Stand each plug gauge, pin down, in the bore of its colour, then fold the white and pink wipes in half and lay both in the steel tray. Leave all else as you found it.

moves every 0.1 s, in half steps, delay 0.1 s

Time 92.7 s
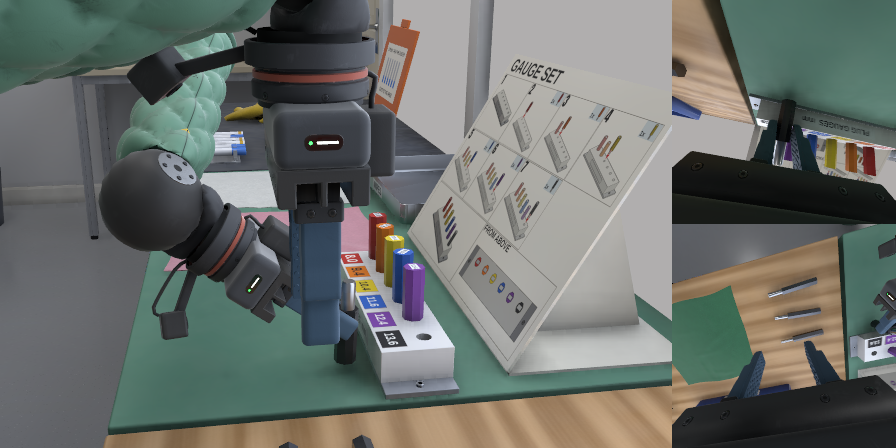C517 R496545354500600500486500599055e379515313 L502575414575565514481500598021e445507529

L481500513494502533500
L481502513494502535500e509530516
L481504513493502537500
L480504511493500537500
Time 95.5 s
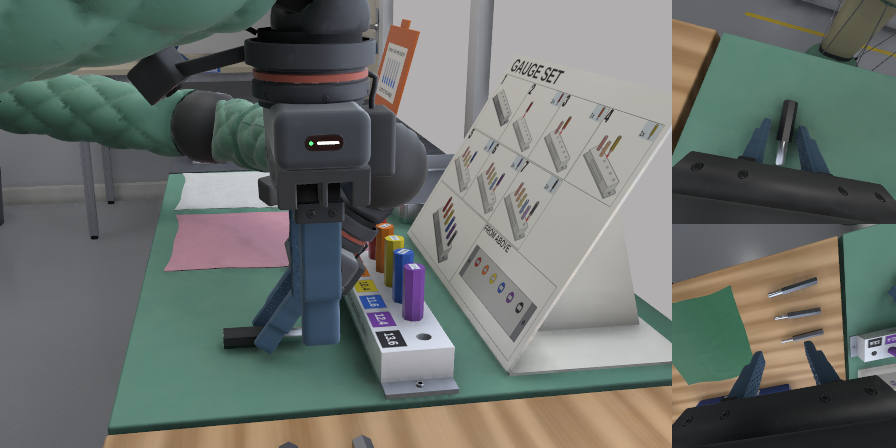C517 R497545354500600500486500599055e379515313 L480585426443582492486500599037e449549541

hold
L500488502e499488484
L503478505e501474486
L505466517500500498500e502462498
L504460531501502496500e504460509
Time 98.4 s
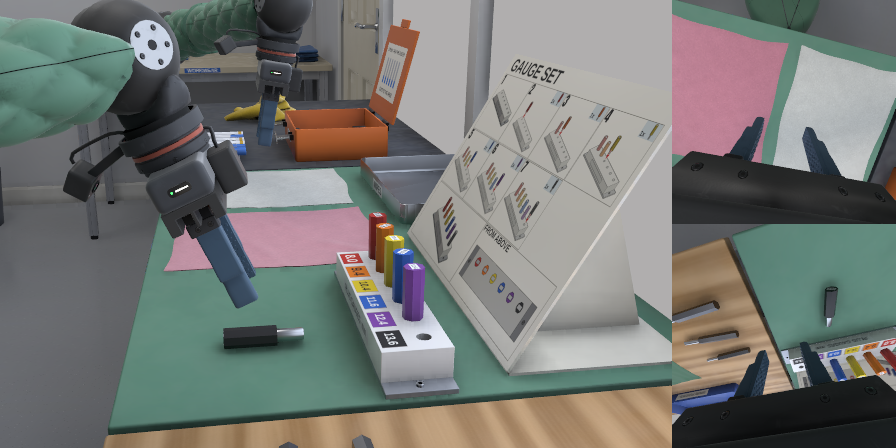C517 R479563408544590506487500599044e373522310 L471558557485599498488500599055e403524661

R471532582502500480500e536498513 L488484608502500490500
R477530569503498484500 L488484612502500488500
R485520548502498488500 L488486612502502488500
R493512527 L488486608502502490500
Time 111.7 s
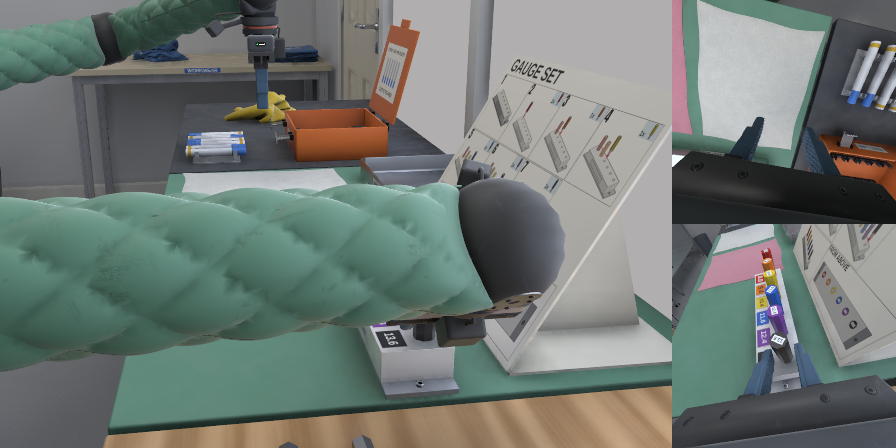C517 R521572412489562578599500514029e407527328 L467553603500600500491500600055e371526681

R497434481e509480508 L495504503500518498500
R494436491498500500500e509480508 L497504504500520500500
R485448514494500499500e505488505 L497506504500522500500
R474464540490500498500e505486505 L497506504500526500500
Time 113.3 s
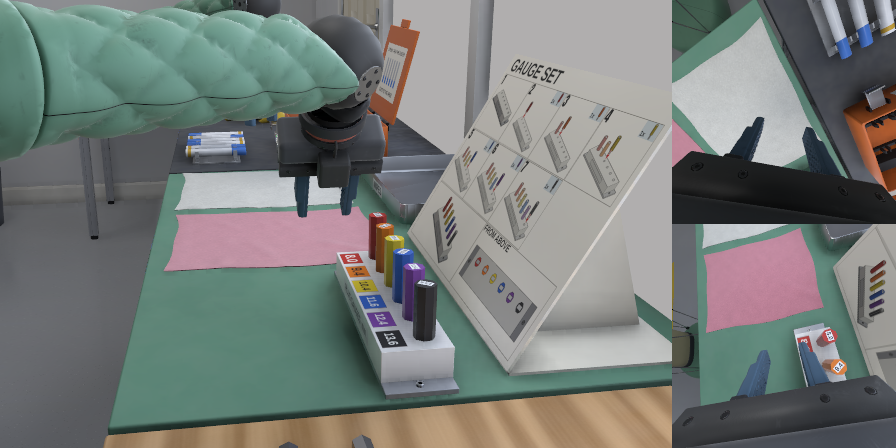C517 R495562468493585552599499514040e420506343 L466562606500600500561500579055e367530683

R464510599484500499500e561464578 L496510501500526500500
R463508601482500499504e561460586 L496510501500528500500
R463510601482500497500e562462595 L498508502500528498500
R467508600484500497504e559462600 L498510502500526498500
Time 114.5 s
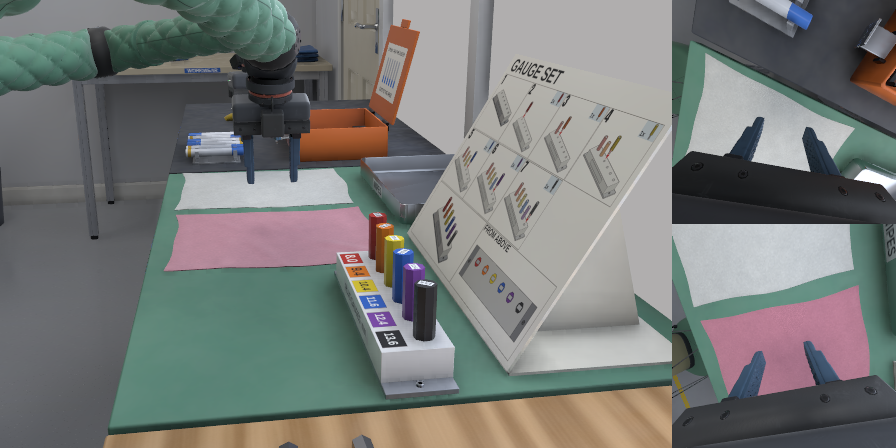C517 R475570534498599516599500514054e448480410 L465571608500600499595500531055e365534684

R480514600484500497500e519498642 L498514502500520498500
R481514594484500497500 L498514500500516500500
R486516575488500498500 L498514498500512500500
R490518555492500499500 L498512498500510500500
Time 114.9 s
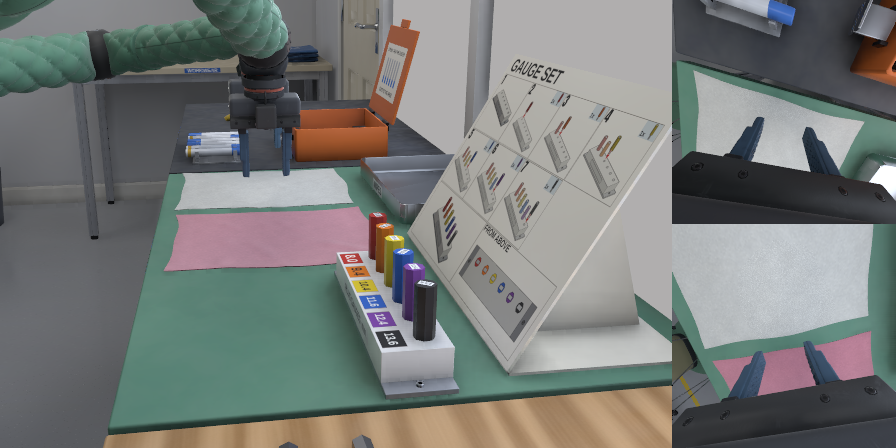C517 R471574555499600503599500514054e450479437 L465575609500600499599500517055e364535684

R495516530 L498508498
R496512511498500498500 L498504498502502500500
L498502498
hold
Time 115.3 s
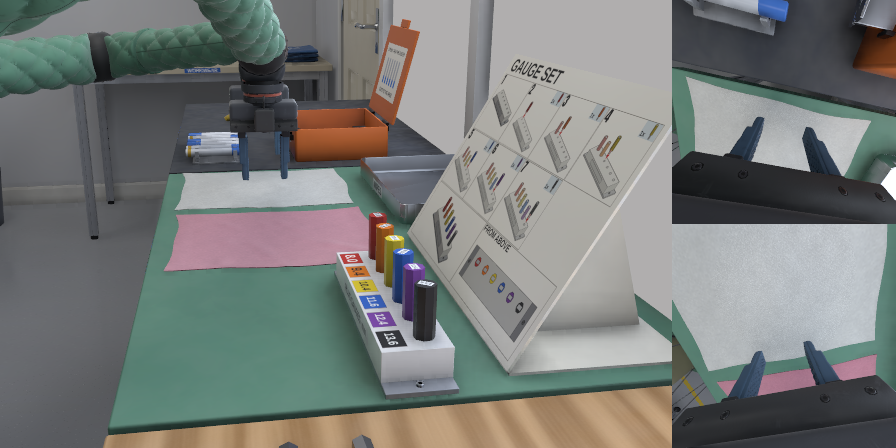C517 R471578561500600500599500514054e450480443 L465578609500600500599500513055e364536684

hold
hold
hold
hold
R499498496
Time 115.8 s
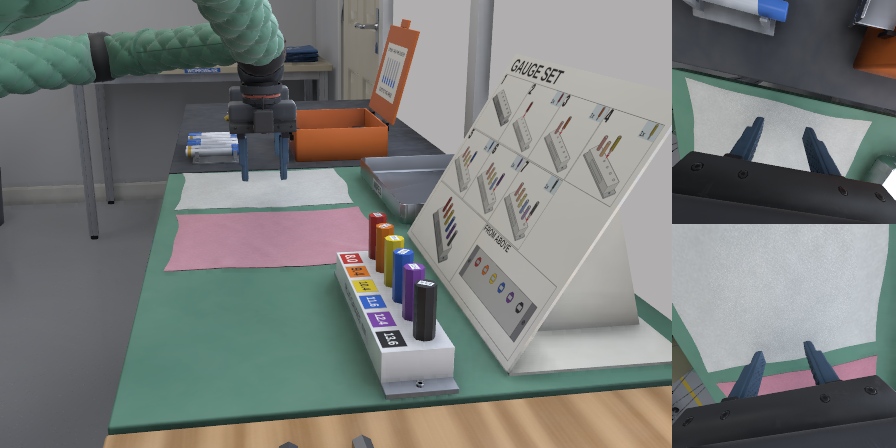C517 R471578561500600500599500514054e450480443 L465578609500600500599500513055e364536684

hold
hold
hold
R498504498 L496504497
R499512496 L496512497
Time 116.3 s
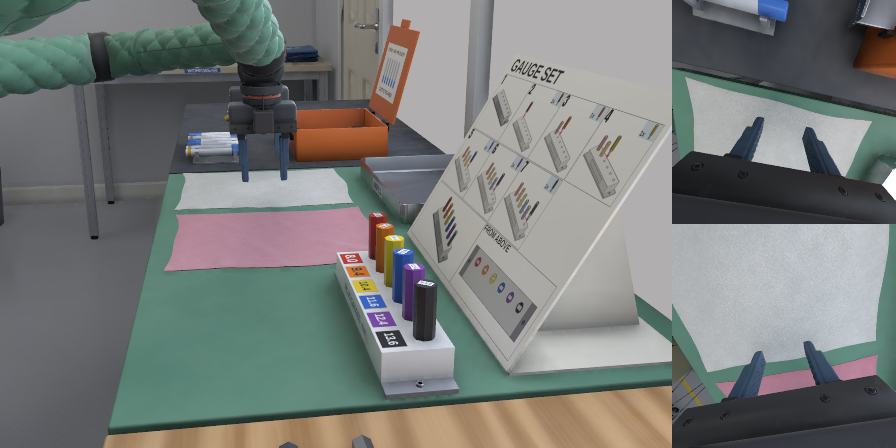C517 R471578561500600500599500514054e451480443 L464578609500600500599500513055e364536684

R499526496 L496524497e502504500
R499534496e511528516 L497534495
R499534496 L497532495500498498500
R500526498500500500500 L496526497
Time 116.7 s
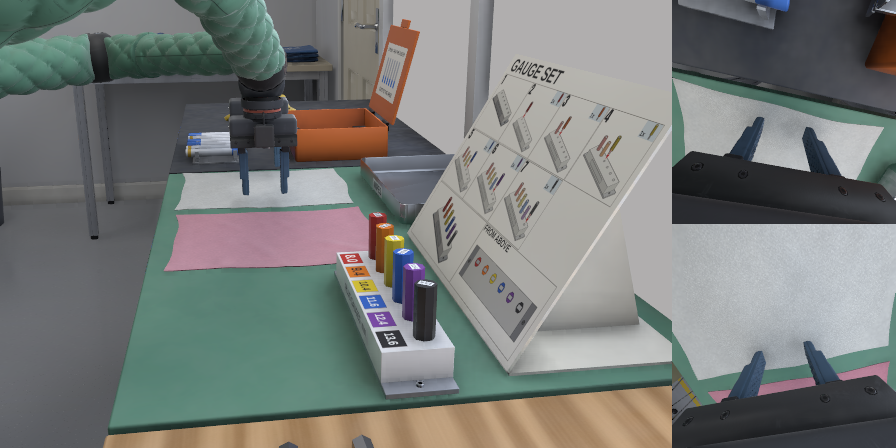C517 R471585560500600500599500514054e452483444 L464585609500600500599500514055e364536684

R498518498 L496516497
R498508498500500500497 L498506498500500500497
L499502496
R499504496500500500490 L499502496500500500490
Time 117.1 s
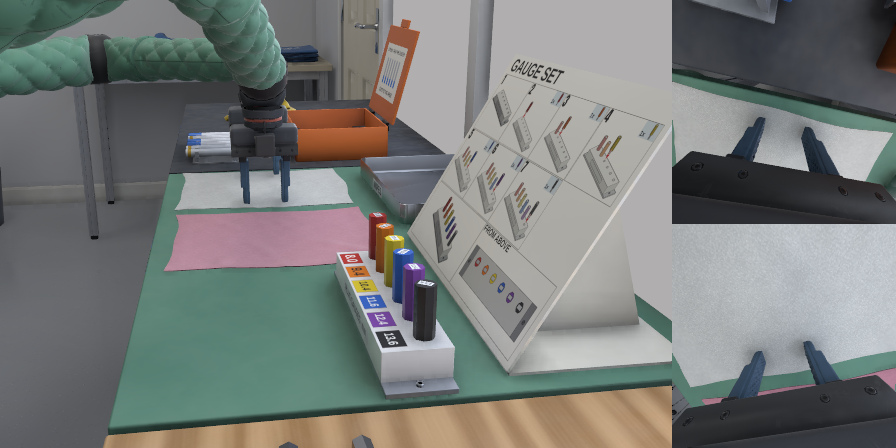C517 R471587560500600500599500514052e452485444 L464587609500600500599500514052e363537684

R499504496500500500490
R499504494500500500490 L501502496500500500490
R499504494500500500490 L499502494
R499504494500500500490 L499502494500500500490
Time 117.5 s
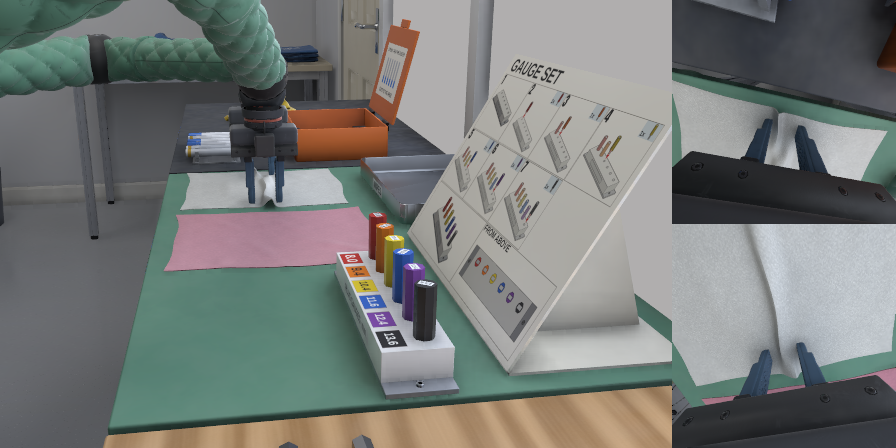C517 R471587560500600500599500514034e452485444 L464587608500600500599500514033e364537684

R499504494500500500490
R499504494500500500490 L499502494498500500491
R499504492
R501504492500500500492 L499502494500502500493
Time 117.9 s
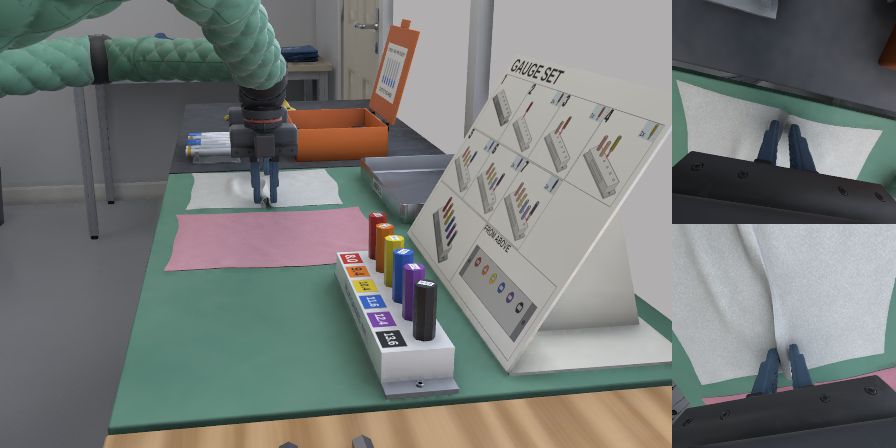C517 R471587560500600501599500514017e453485443 L464587608500600500599500514015e364537684

hold
R501504492498500500495 L501502494500500500495
R500504490498500500495
L499500494
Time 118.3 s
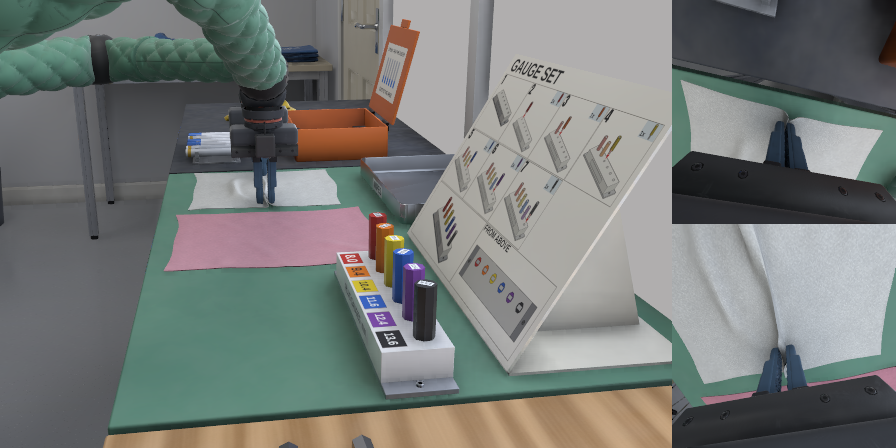C517 R471587559499600501599500514008e453485443 L464587607500600500599500514003e365537684

R502504490
L499500494
R500500490 L499498494
R499498492 L499496496
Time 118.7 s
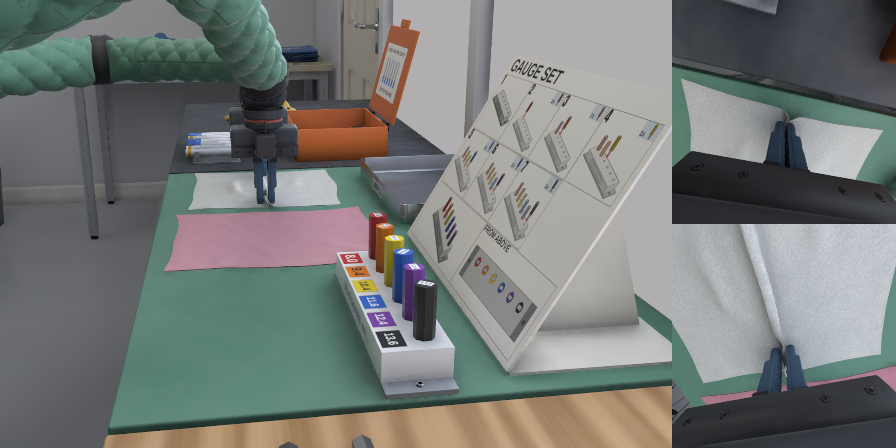C517 R471587559499600501599501514008e453485442 L464587607500600500599500514003e365537684

R499496494 L499492496
R499494494 L498492498
R499494496
R498494498
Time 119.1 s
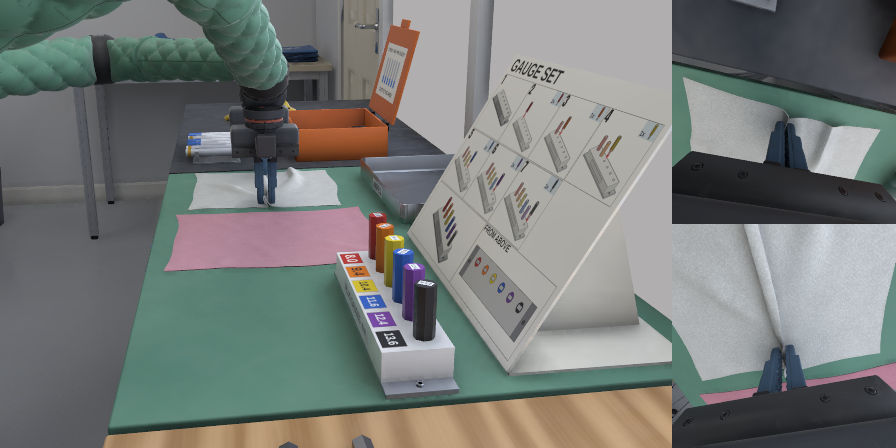C517 R471587558500600500599500514007e452485442 L464587606500600500599500514003e365537684

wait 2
L498496498
hold
R498494498 L498492498
R498490498 L498488498
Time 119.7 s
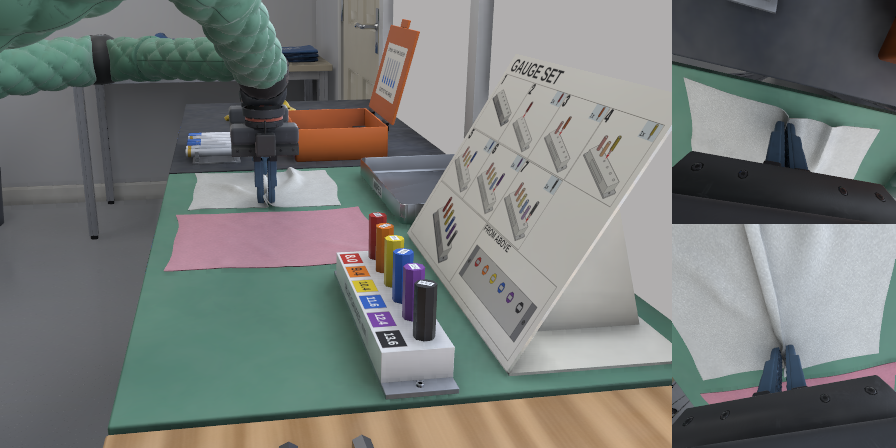C517 R471587558500600500599500514007e452484442 L464587606500600500599500514003e365537684

R498480500 L498480498
R498468500 L498468498
R498452500 L497452495
R498436500e491480502 L497436495
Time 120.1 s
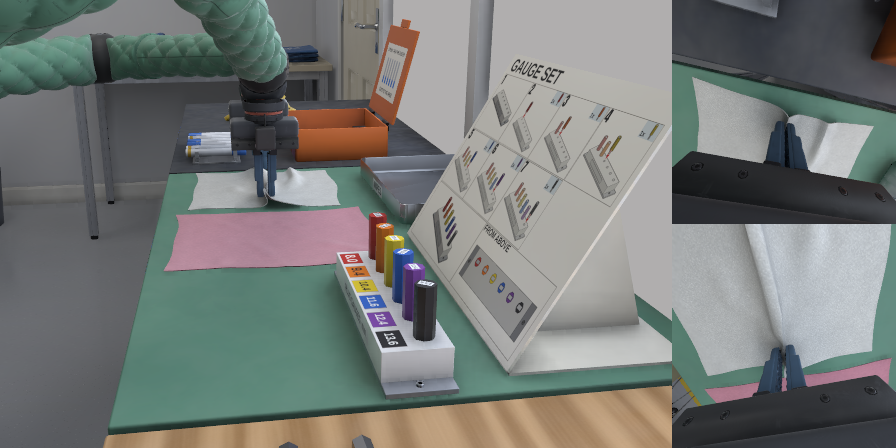C517 R471582559500600500599500514007e451482441 L464582606500600500599500514003e365535684

R498424500e487472504 L499422496
R498414500 L498414498
R502410498 L502410498
R509410498 L509408498
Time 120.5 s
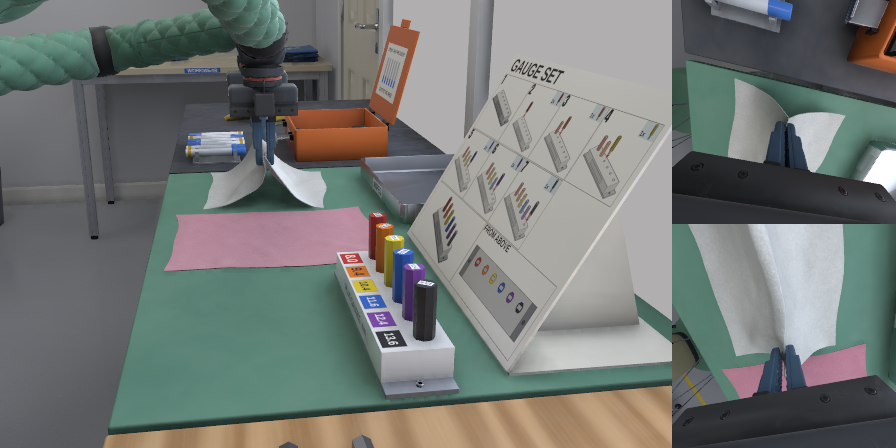C517 R471565559500600500599500514007e447473439 L464566606500600500599500514003e367531683

R519414497500500498500 L519412495
R531426496501500496500 L531426496500500498500e536474482
R550438495501498494500e496492511 L550440495501500494500e545478478
R569450492501500492500e501498516 L568450494502500490500e554486473
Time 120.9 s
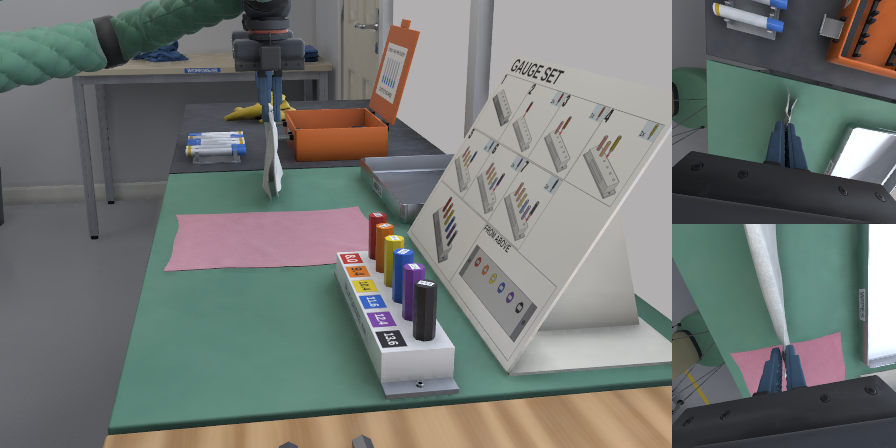C517 R477549559502600501599498514007e445469437 L470549606501600500599499514003e374525679

R585464493502500488500e507508520 L585464493502500488500e561490468
R597480491503500486500e510520522 L597478491503500486500e561496464
R605486491501500484500 L605486491503500482500e562496463
R607492491501500482500 L607490491504498480500
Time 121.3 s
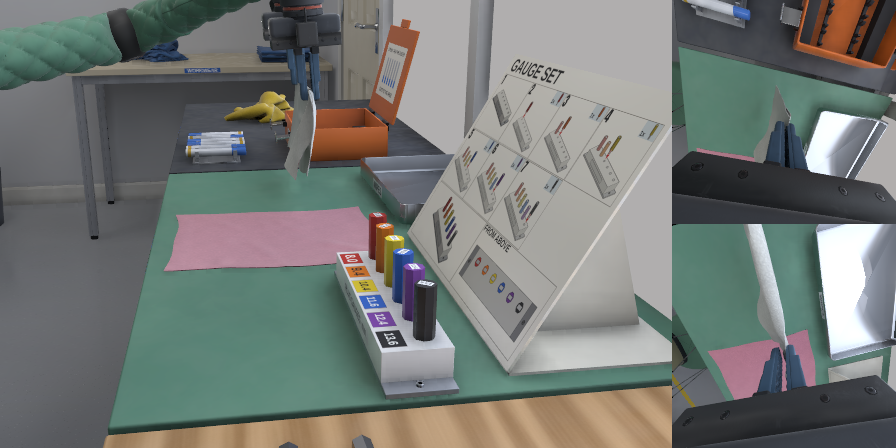C517 R497542557510600502599490514007e445469439 L489542604509600501599491514003e387522672

R609494492504498480500 L609492492504500478500
R611494492504498478500 L611496492504500478500
R609496492504500478500e517534538 L609498492504500480500e559504456
R611498492504500480500e517536542 L609498492502500480500e560502452
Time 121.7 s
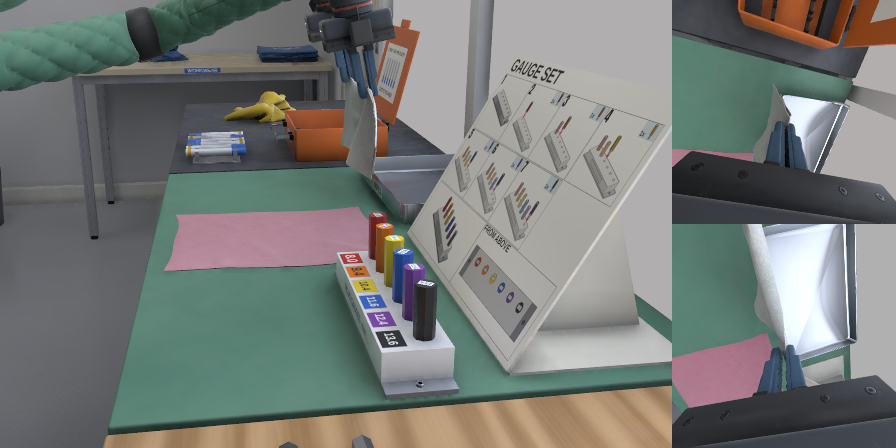C517 R521542556523597504596477515007e447474443 L514542603523597503596477514003e399522664

R609498492504500480500 L609496492502498480500e562506448
R609498492502500480500 L609498492504498480500e563508444
R611498492501500482500 L611498492504500480500e566508439
R609498492503498482500 L609498492504500480500e564508437
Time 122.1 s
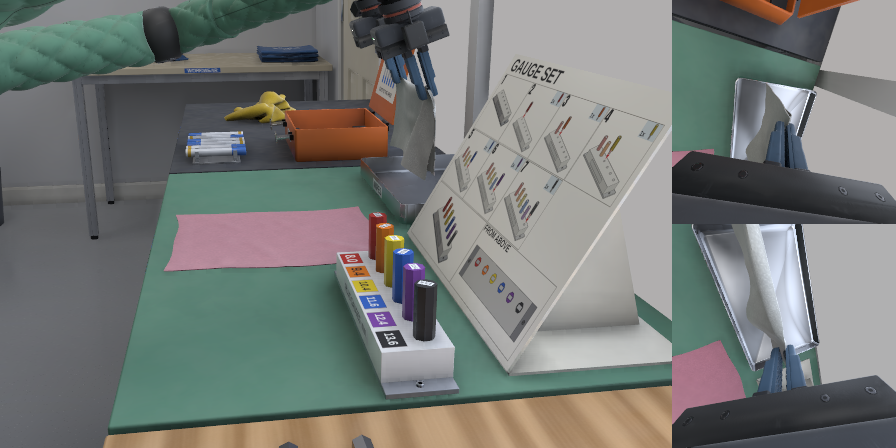C517 R545542555536593505592464514007e450480451 L538541602535594505592465514003e411521653

R607498491503498482500 L607500491504500480500e565510433
R601500492503500482500 L601500492503500482500e557510433
R584508495503500484500 L587508494503500484500
R568518494503500486500 L569518492503498486500
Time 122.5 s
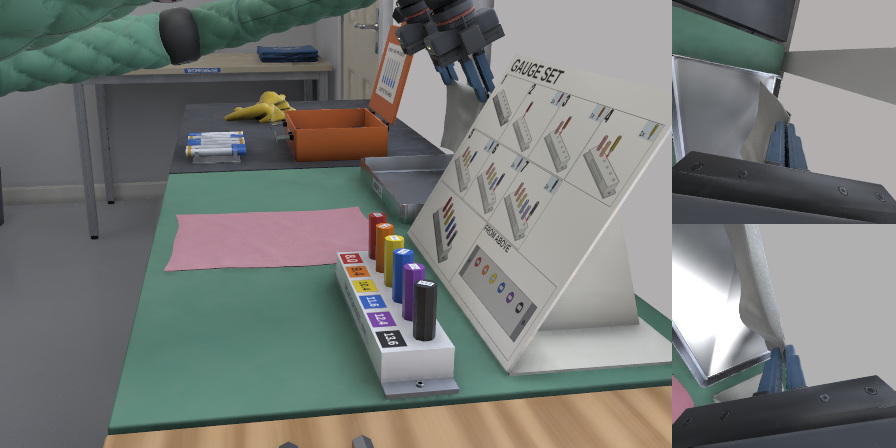C517 R568543553546589507588454514007e452490460 L561542601546589506588454513003e421522642

R540530493502500488500 L540530493502498488500
R509542494 L512542492501500492500
R481546490501500496500 L483548493
R459552490 L461552491
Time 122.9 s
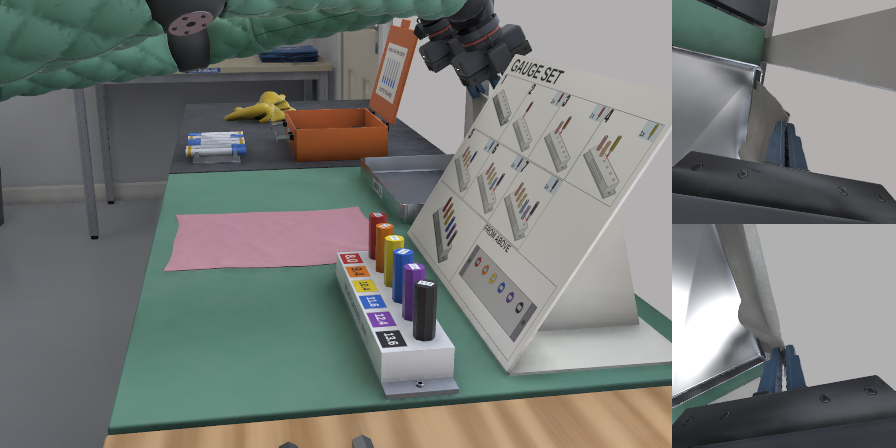C517 R576551552551586508585448513007e454494459 L568550599551585508584448513003e422527641

R445552488500500498500 L445552490e474534532
R435550488e507504473 L435550488
R431550487e505498472 L431550489500500500500
R431544487 L431548487e472536533
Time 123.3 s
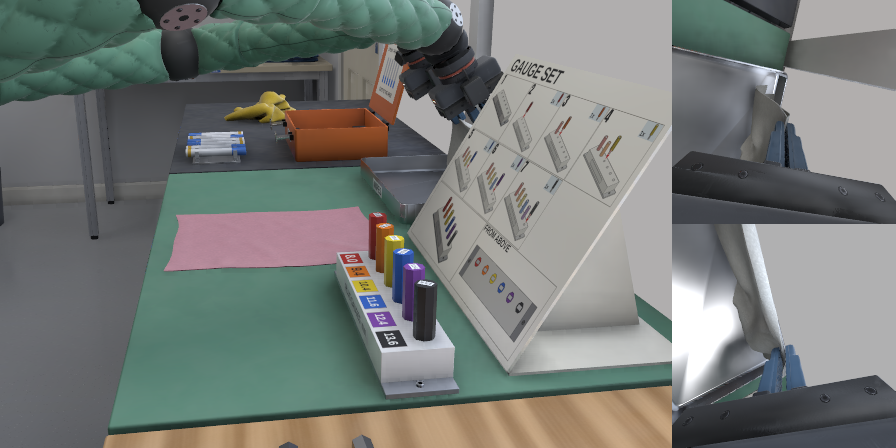C517 R564562550552585508584447513007e454489448 L556562597552585508584447513003e414531651

R429552487 L431554489
R431550487 L433550488
R432548485 L433546488
R433544486 L433546488
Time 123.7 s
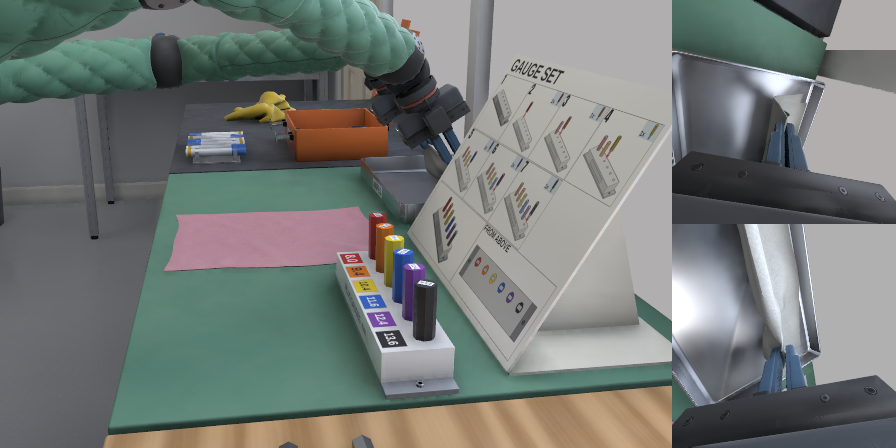C517 R549574548552585508584447513007e453486441 L542573595552585508584447513003e405537659

R439540487e505508497 L439540489
R449534491e504510501 L448534493
R461524493e505512505 L463524493
R475516493 L476514496
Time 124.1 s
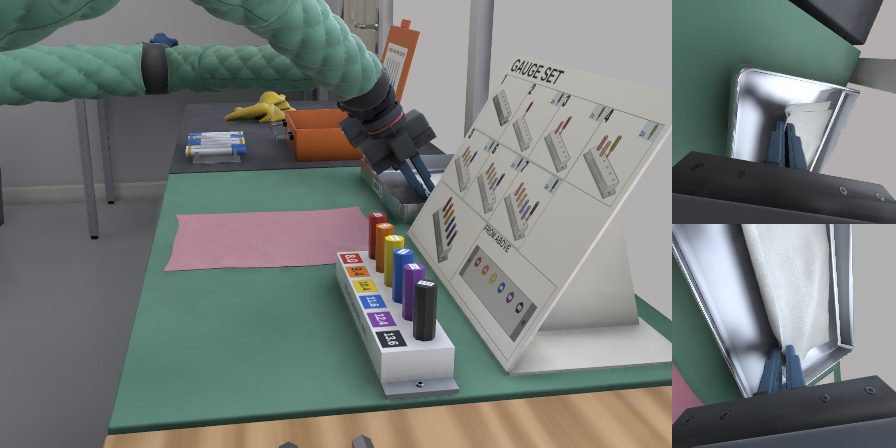C517 R538582546552585508584447513007e452484438 L530582594552585508584447513003e399541664

R487508496500500500513 L487506496500500500518
R494500497 L494502497
L496498497
hold
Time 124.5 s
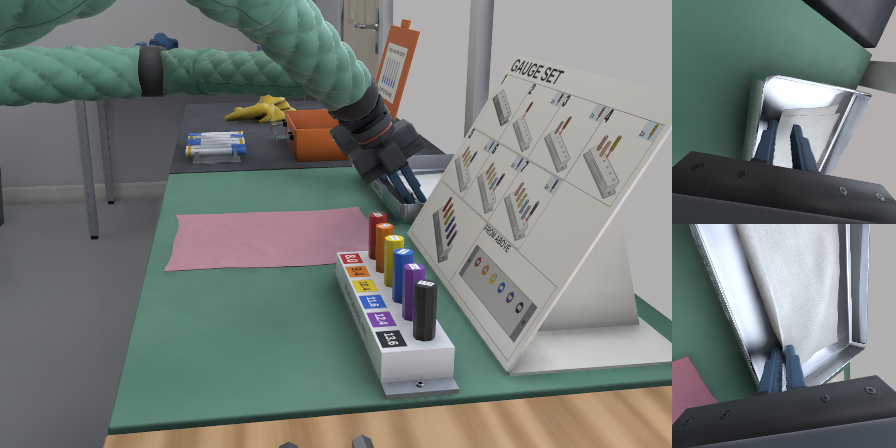C517 R535584545552585508584447513020e452484438 L527584593552585508584447513021e398541665

R496498499
hold
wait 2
R494490499 L496486499
R492478499 L494476499
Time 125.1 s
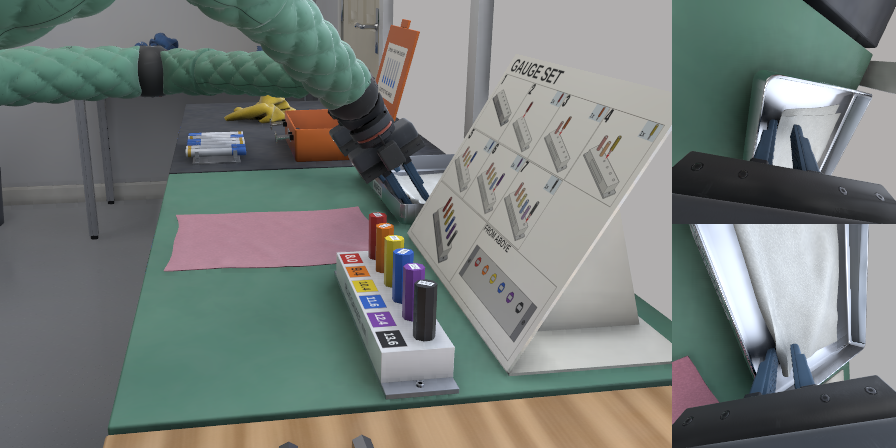C517 R535584545552585508584447513020e452483438 L527583593552585508584448513021e398541665

R489458496 L489458496
R481446490500500502500 L481446490502500502500
R470444476499500506500 L469442478501500506500e509480494
R458452462500500510503 L458450464498500510503e512478492
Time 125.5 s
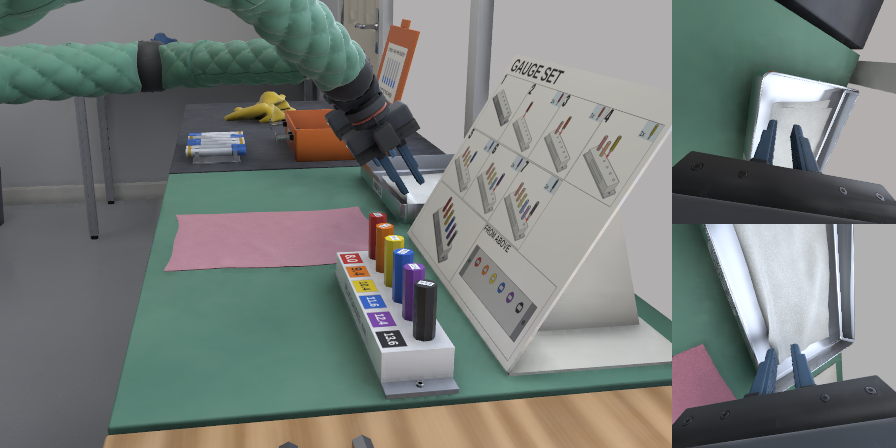C517 R531574543550586508585449513020e450478434 L523574591550586508585449513021e397537666

R441466444499500516500 L445466445497500514500
R429484430496500522511e491496439 L433482431498502520511
R425494421496502524500e491498435 L427494420498502524500
R420502416495502526512e491504429 L422500415495500526512
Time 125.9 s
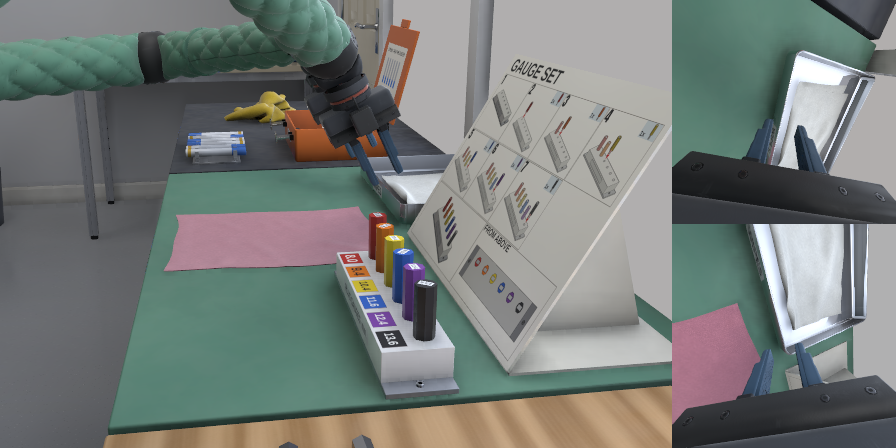C517 R517570530538592506591461514031e446473419 L510570578538592506591461513032e401534663

R416504413497500526500e489508425 L419504412495500526500
R418504416497500526509 L420504414497502526508
R416506413495502528500 L419504412497502526500
R418508416495502528503 L420506414497502526504e541506463
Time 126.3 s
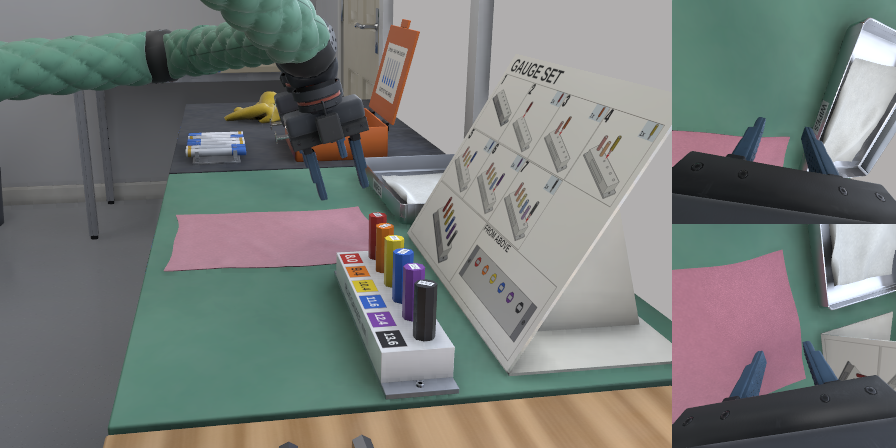C517 R500571511520598503597479514052e441472400 L493571559521598503597479514052e407533658

R419510418497500526500 L422510417497502526500e542508461
R425514423498500524500 L427512422496500524500e539510462
R437518436496502520500 L441518436496500520500
R454518453497502516500 L456518453497500516500
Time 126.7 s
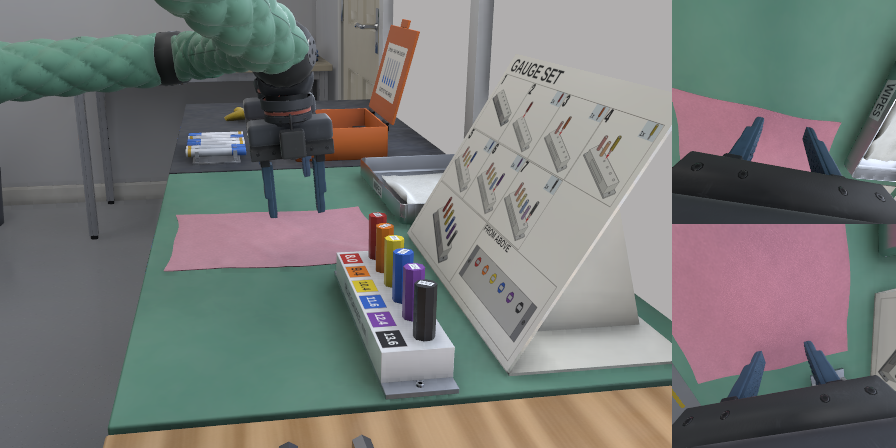C517 R484575496504600501599496514055e437475385 L478574543504600501599496513056e414534651

R473516473 L474516473498500510500
R486514487499500504500 L488512488
L495506495
hold
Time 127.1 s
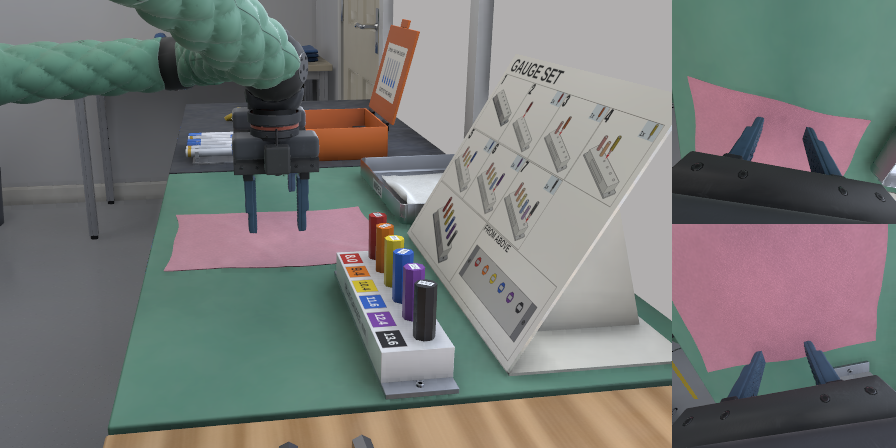C517 R481578492500600501599500514055e436477382 L475577539500600500599500513056e415536649

R498498500
hold
hold
L498498500
hold
R498498502 L498498500
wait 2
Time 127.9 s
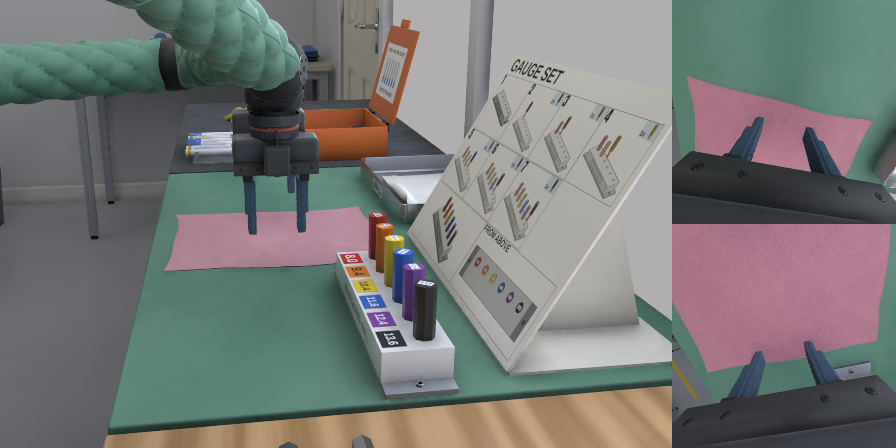C517 R481578492500600501599500514055e436477382 L475578539500600500599500513056e415536649

hold
R498504498 L498504500
R500512498e512510512 L498514500
R501526496 L498526498
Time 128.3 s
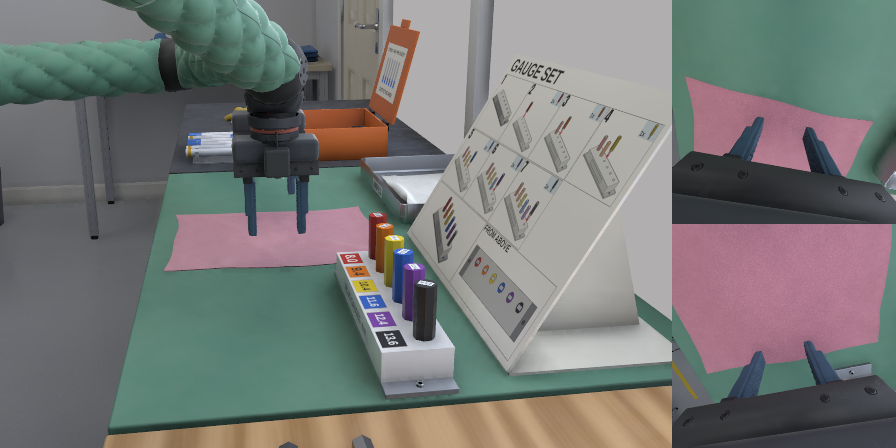C517 R481580492500600501599500514055e437477382 L475579540500600500599500513056e415537650

R501534496498500500500 L498534498
R499534496 L498534498
R498526498 L498528498
R498516498 L496516497
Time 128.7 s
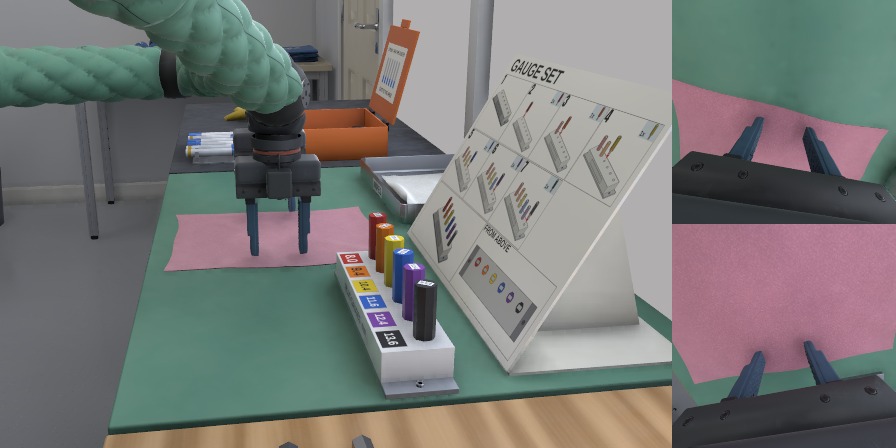C517 R481587491500600500599500514055e439480383 L475587539500600500599500513056e415541650

R498508500500500498496 L496508499500500500496
hold
R498504500500498500490 L498502502500500500490
R498504502500498500490 L500502502500500500490
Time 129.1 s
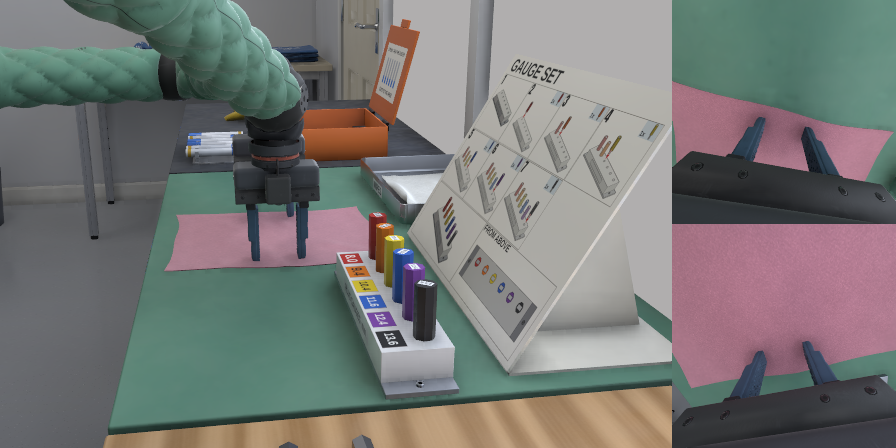C517 R481587491500600500599500514046e439481384 L474587539500600500599500513046e415542650

R500504502500500500490 L499502504500500500490
R499504504500500500490 L499502504500500500490
R499504504500500500490 L497502504500500500490
R497504504 L497502504
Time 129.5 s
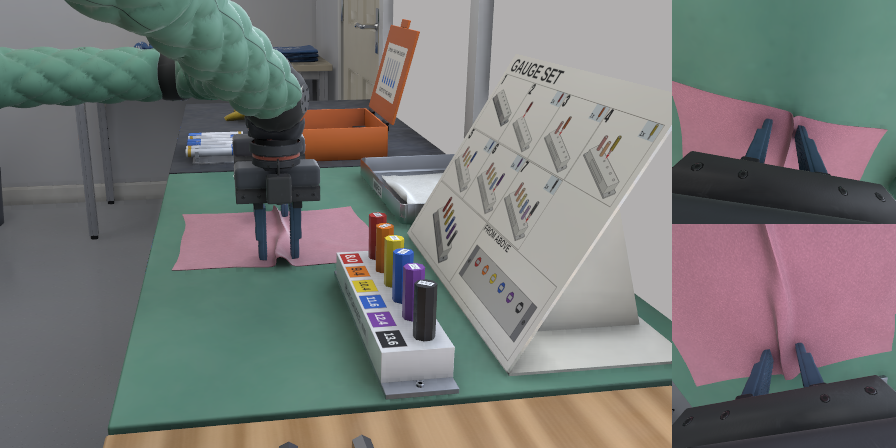C517 R481587492500600499599500514027e439481384 L475587540500600500599500513027e414542650

R497504504502500500490 L497502504502500500490
R497504504502500500490 L497502506
R497504504500500500491 L497502504500500500492
L497502506
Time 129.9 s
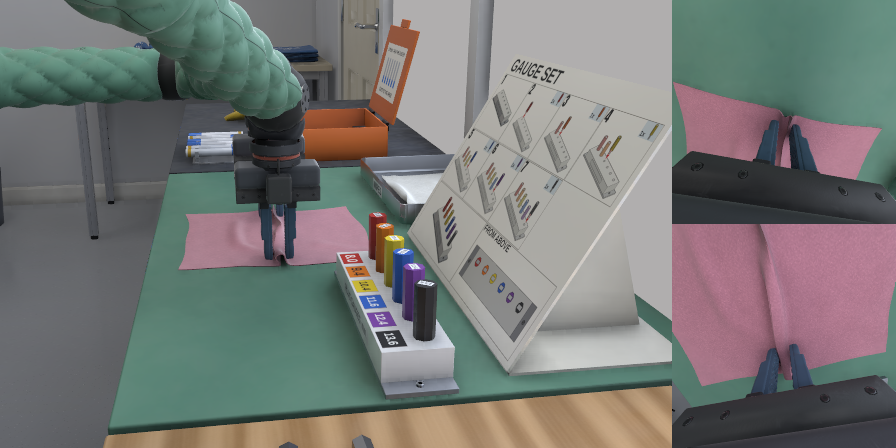C517 R481587492500600500599500514010e440481385 L474587540500600500599500513009e414542650

R497504506500500500495 L497502506500500500495
R497504506502500500495 L497502506
L497502506
R495504503 L497502508
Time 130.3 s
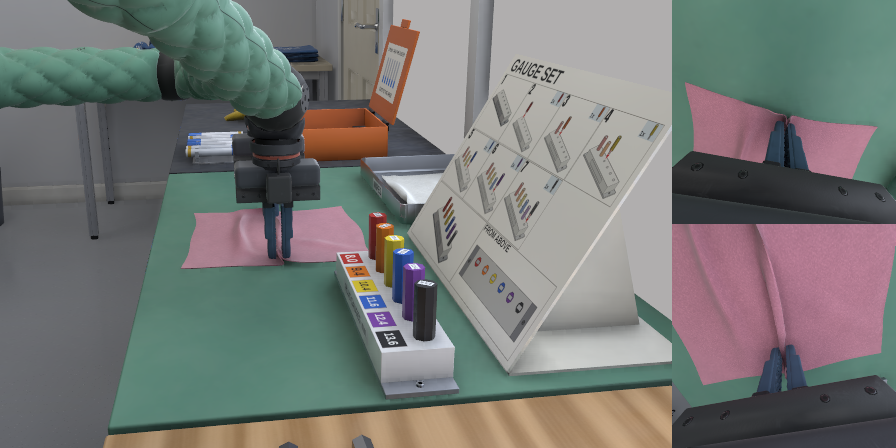C517 R481587493500600500599500514008e440481385 L474587540501600500599500513003e414542651

hold
R495500503 L497500508502498502490
R497498504 L499496506
R498496502 L499494504502500500500
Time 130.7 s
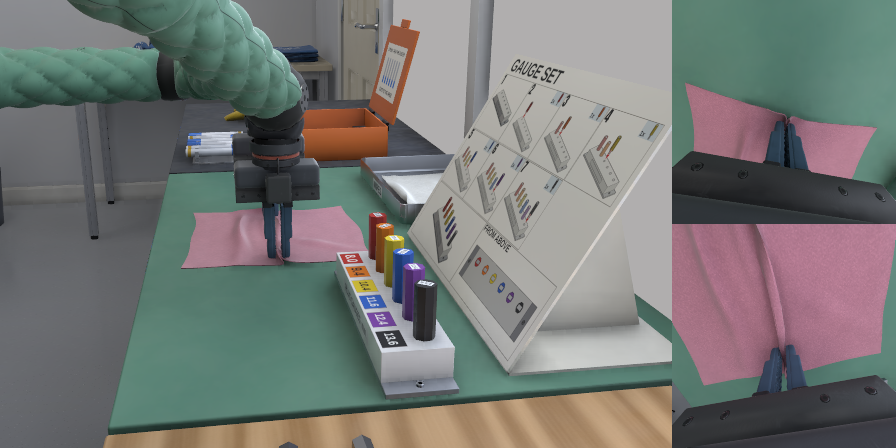C517 R481587493500600500599500514008e440481385 L474587541500600500599500514003e414542651

R498494502 L497492504
R496494499
hold
hold
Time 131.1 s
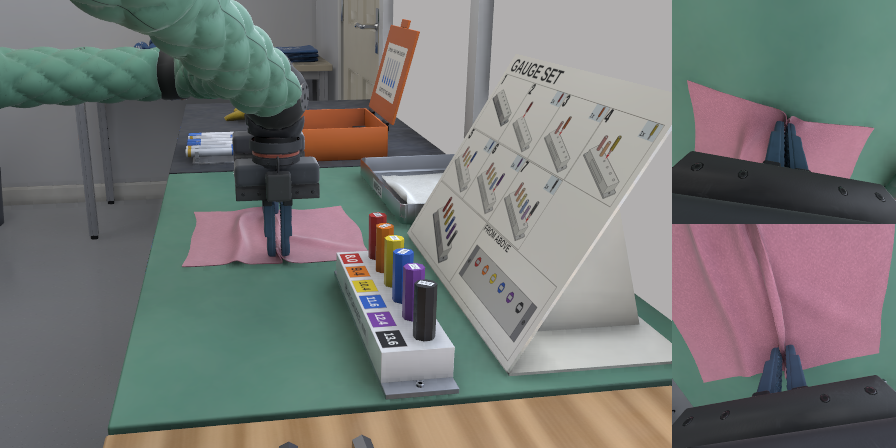C517 R481587494500600500599500514008e440481385 L474587541500600500599500514003e413541651

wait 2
R498492500 L498494500
R498484500e504498511 L498486498
R498472500 L498474498
R498460500 L498460498
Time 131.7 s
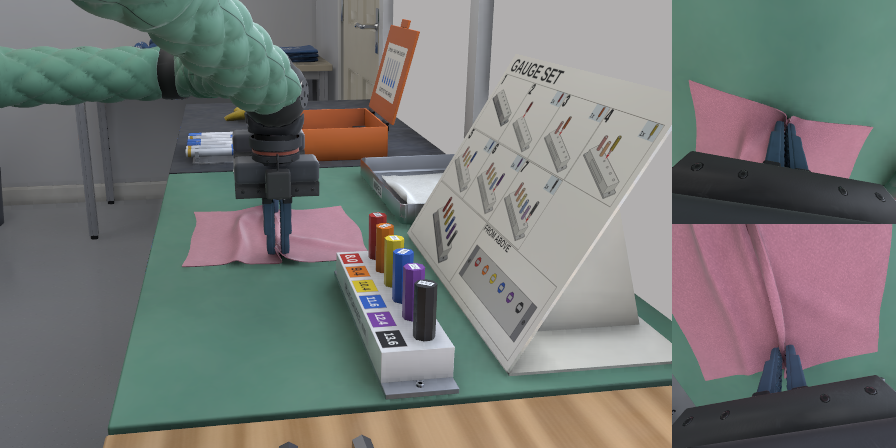C517 R481585494500600500599500514008e439479385 L474585541500600500599500514003e414540651

R498444500498500500500e501502504 L498444498e507476493
R498430500e489478504 L499430496e510468492
R500420500e485468503 L498418498e510466490
R502410500e484470501 L498412500e510466490
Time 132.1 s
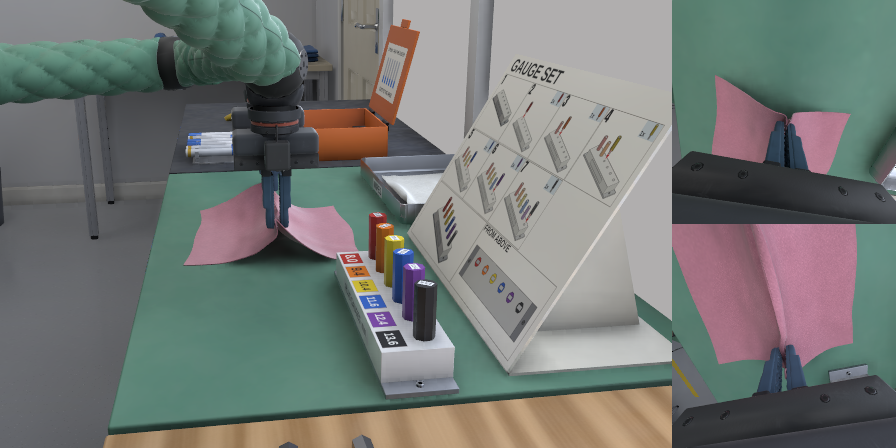C517 R481573494500600499599500514008e435473384 L474573541500600500599500514003e415533650

R504410503e487476502 L504408503e508464489
R507412505500500498500e492480509 L509412506e508466487
R517418517e498482520 L518420515500500498500e503470492
R527432529501500496500e508484536 L526432527501500494500e498476500
